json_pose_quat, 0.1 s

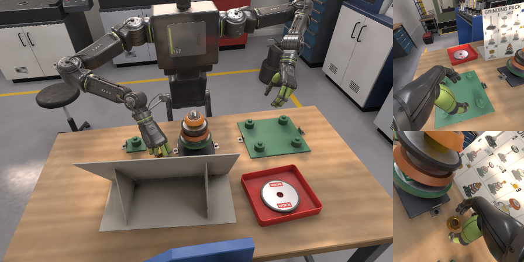R 484 -152 29, -1 0 -100, 87 50 -1, 56, tips 15 11 124, 24 82 125, 6 82 126, -10 40 66, -21 39 59. L 379 300 155, 4 -47 -88, -100 -10 0, 62, tips 15 -8 124, 24 -85 125, 6 -85 126, -10 -40 66, -21 -40 59. Base. Camera 1176 -69 723, -75 6 -66, 12 99 -4
{"right": {"position": [0.484, -0.152, 0.029], "rotation": [0.004, -0.501, -0.865, 0.002], "gripper": 0.056, "thumb": [0.015, 0.011, 0.124], "index": [0.024, 0.082, 0.125], "middle": [0.006, 0.082, 0.126], "ring": [-0.010, 0.040, 0.066], "little": [-0.021, 0.039, 0.059]}, "left": {"position": [0.379, 0.300, 0.155], "rotation": [0.165, 0.719, -0.651, 0.180], "gripper": 0.062, "thumb": [0.015, -0.008, 0.124], "index": [0.024, -0.085, 0.125], "middle": [0.006, -0.085, 0.126], "ring": [-0.010, -0.040, 0.066], "little": [-0.021, -0.040, 0.059]}, "base": [0.000, 0.000, 0.000]}

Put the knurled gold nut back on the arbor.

{"right": {"position": [0.485, -0.153, 0.017], "rotation": [0.004, -0.501, -0.865, 0.001], "index": [0.024, 0.083, 0.125]}, "left": {"middle": [0.006, -0.086, 0.126], "ring": [-0.009, -0.040, 0.066]}}
